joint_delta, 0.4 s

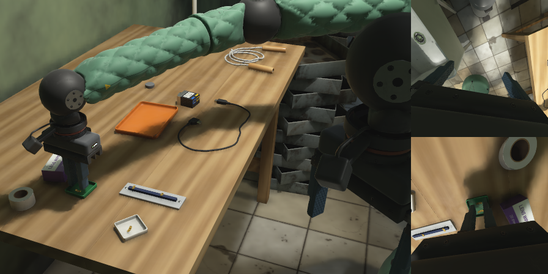R joints 86 30 -92 41 -90 83 -23, 1068 -420 786, 2 0 -100, 56 -83 1, 18. L joints 98 32 -87 84 95 -97 52, 890 130 1002, 0 0 -100, 0 -100 0, 110. Torso joints 534. Camera 1225 347 1356, -45 -72 -53, -85 52 1

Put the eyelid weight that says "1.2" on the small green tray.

R534506505511503537504523
